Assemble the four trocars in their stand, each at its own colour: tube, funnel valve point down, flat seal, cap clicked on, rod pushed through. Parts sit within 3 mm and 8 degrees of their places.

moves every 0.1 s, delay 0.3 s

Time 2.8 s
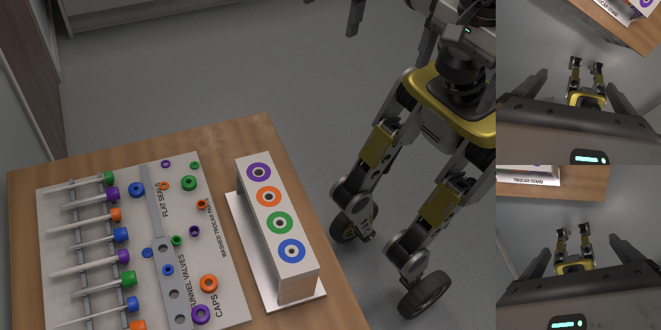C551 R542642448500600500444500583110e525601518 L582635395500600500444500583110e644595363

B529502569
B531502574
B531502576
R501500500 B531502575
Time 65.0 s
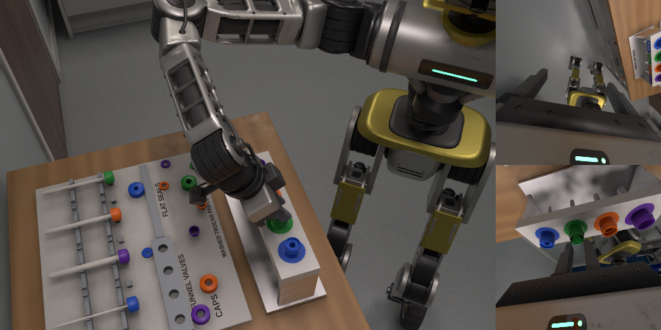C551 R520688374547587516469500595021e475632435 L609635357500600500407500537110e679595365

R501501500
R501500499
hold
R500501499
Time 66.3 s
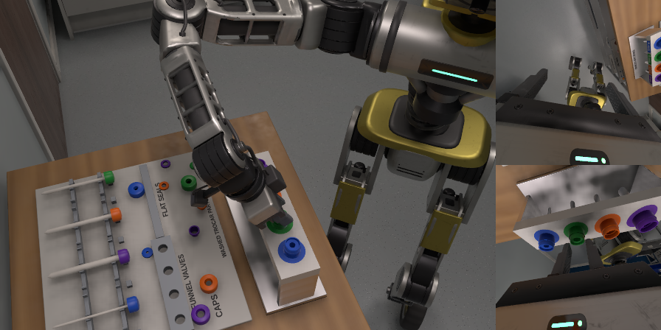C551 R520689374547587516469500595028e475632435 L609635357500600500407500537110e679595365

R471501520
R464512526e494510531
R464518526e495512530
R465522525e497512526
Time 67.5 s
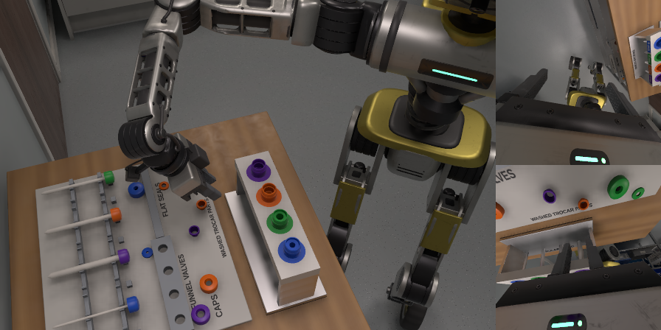C551 R487705399548587515469500595028e472642459 L609635357500600500407500537110e679595365

hold
hold
hold
hold
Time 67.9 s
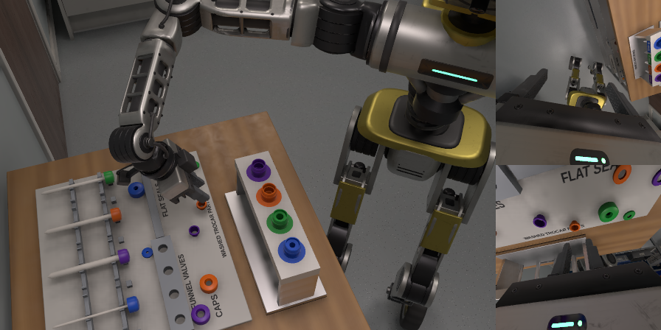C551 R482713402548587516469500595028e472644461 L609635357500600500407500537110e679595365

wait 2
R501507499
R501515499
R501518500
R500516500
R500512500
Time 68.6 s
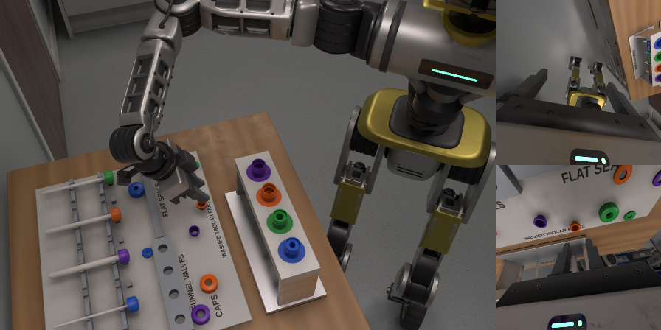C551 R482714402547587515469500595028e472645460 L609635357500600500407500537110e679595365

R500508500
R500504500
hold
hold
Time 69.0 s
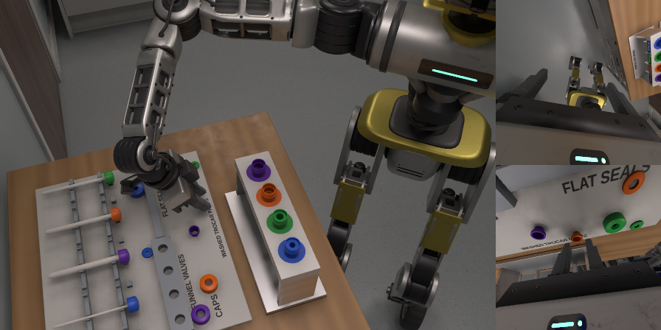C551 R482720402547587516469500595028e472646458 L609635357500600500407500537110e679595365

R500500500500500500497
hold
hold
R500500500500500500497
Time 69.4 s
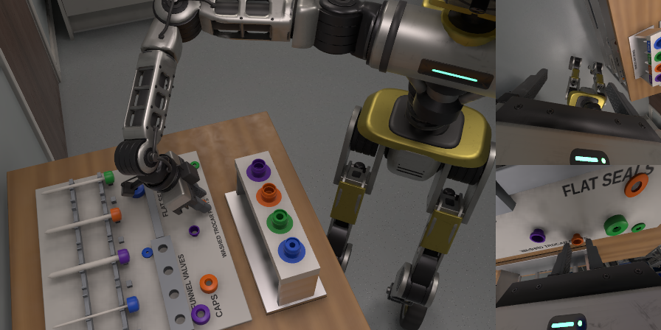C551 R482721402547587516469500595028e472646458 L609635357500600500407500537110e679595365

hold
R500500500500500500497
hold
R500500500500500500497
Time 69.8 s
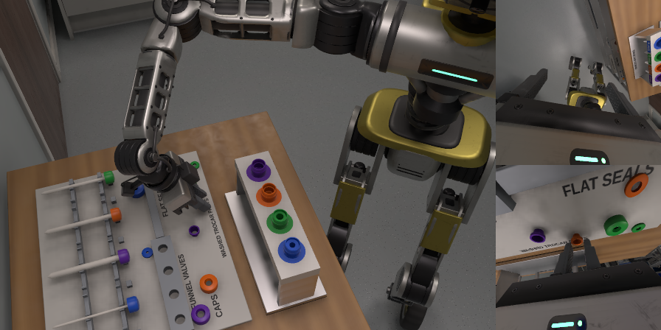C551 R482721402547587516469500595022e472646458 L609635357500600500407500537110e679595365

hold
R500500500500500500497
hold
R500500500500500500497
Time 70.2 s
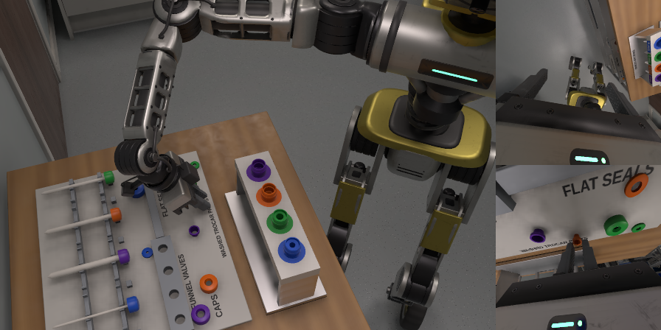C551 R482721402547587516469500595016e472646458 L609635357500600500407500537110e679595365

hold
R500500500500500500497
hold
hold
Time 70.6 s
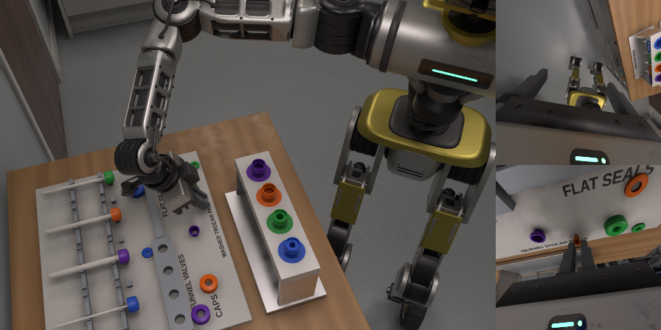C551 R482721402547587516469500595011e472646458 L609635357500600500407500537110e679595365

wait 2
R501492500
R502482499500502500500
R509471495500507500500
R516464492500512500500
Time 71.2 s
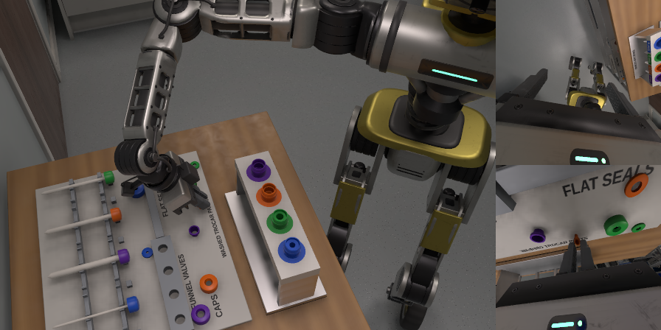C551 R482721402547587516469500595009e472646458 L609635357500600500407500537110e679595365

R522460490500515500500
R525460488500516499500
R527461487500516499500
R527463487500515500500
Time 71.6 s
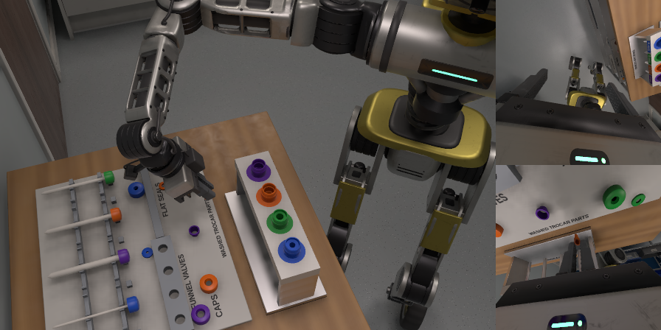C551 R487708400549587509481500598009e473645463 L609635357500600500407500537110e679595365

R527464487500515500500
R527467487500515499500
R523477489500512499500
R517487491500509499500
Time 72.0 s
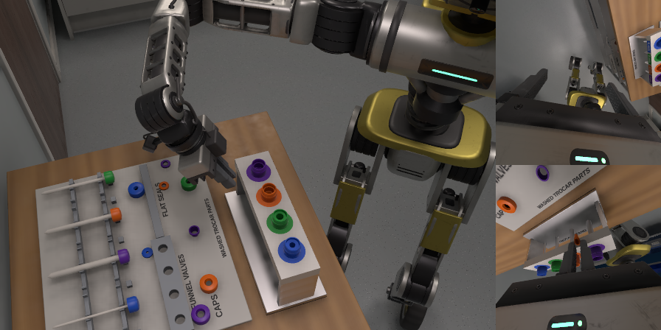C551 R498691394549587498504500600009e474644467 L609635357500600500407500537110e679595365

R509494495
hold
hold
R500501500
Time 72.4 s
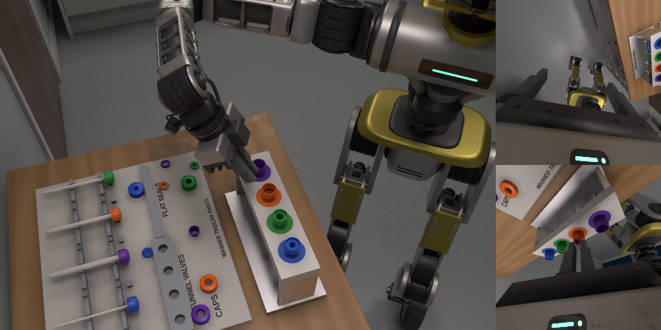C551 R507683390549587490520500598009e474643467 L609635357500600500407500537110e679595365

hold
hold
hold
hold
hold
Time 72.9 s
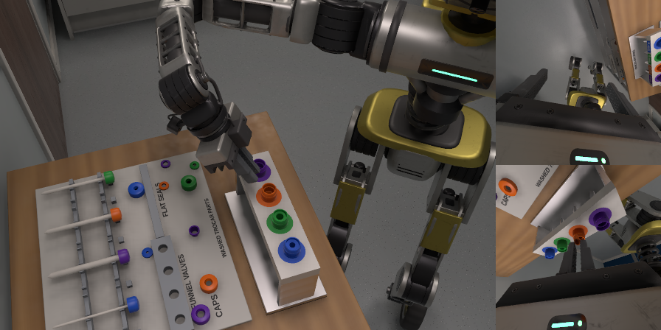C551 R507683390549586490520500598009e474643467 L609635357500600500407500537110e679595365

R508501499
R515503497
R518505496
R516507497
R511509498
R506510499
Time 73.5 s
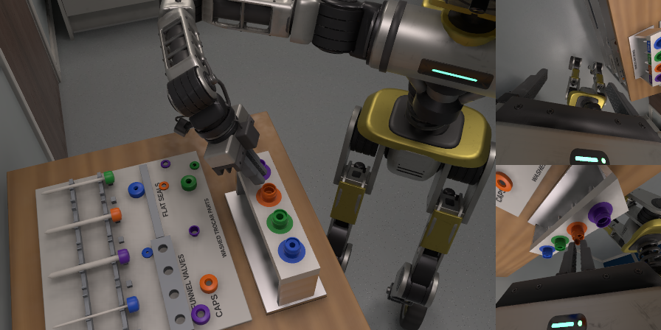C551 R511683389549586490520500598009e473642466 L609635357500600500407500537110e679595365

R503509499
R502506500
R501503500
R501502501
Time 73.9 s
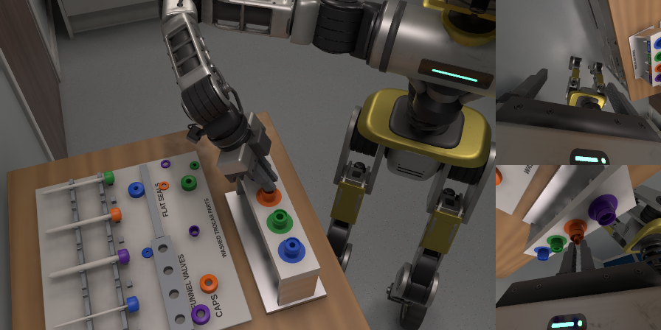C551 R516687388549586490520500598009e473642464 L609635357500600500407500537110e679595365

R501501500
R501501499
hold
R499500499
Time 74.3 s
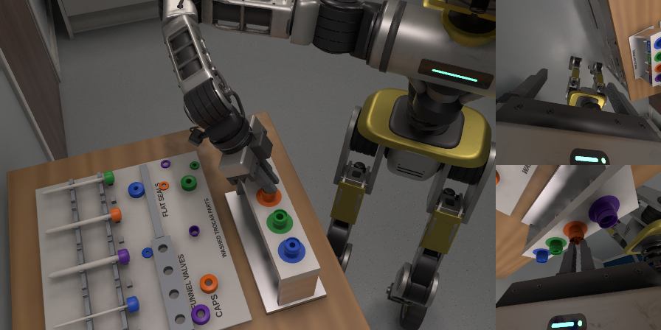C551 R516689388549586490520500598009e473643464 L609635357500600500407500537110e679595365

hold
R500500500500500500519
hold
R500501501
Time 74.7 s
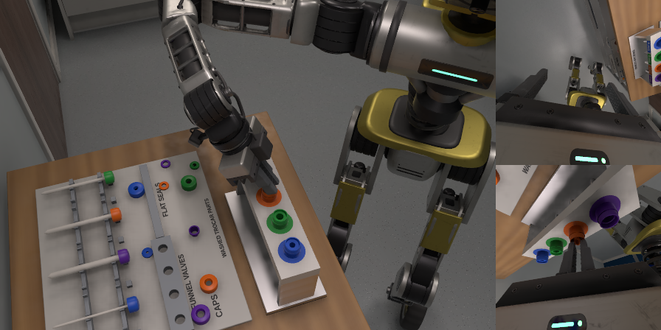C551 R516689388549586490520500598009e473643464 L609635357500600500407500537110e679595365

hold
hold
hold
hold
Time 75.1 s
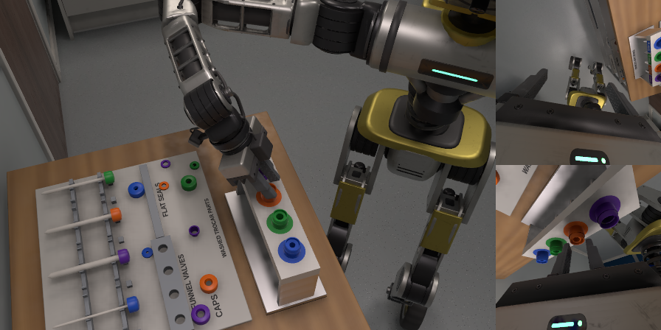C551 R516689388549586490520500598028e473643464 L609635357500600500407500537110e679595365

R499491500
R495485500
R480494498
R465509497
R458520497e501501501
R458526497e500500499
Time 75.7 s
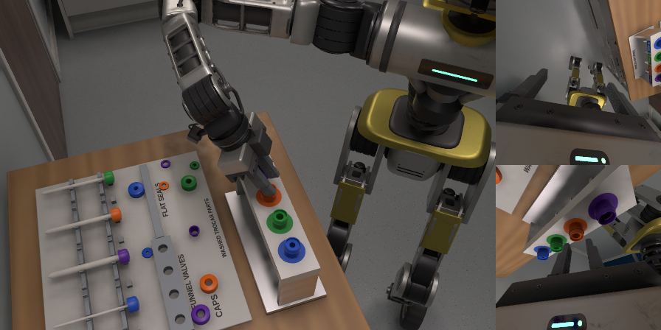C551 R515686388549586490520500598028e473642464 L609635357500600500407500537110e679595365

R460529497
R461532497
R463533497
R467533497500501501500
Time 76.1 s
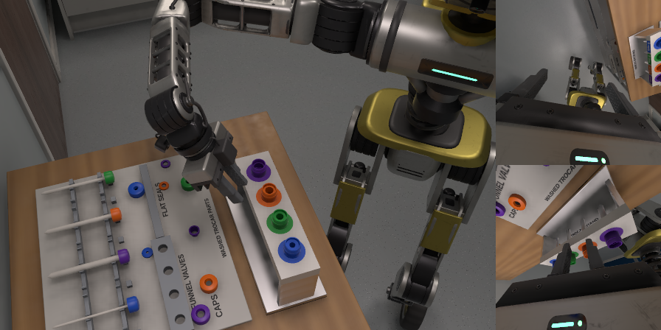C551 R499693387550586490520500598028e473643464 L609635357500600500407500537110e679595365

R476528498
R485522499
R493512500
R498504500
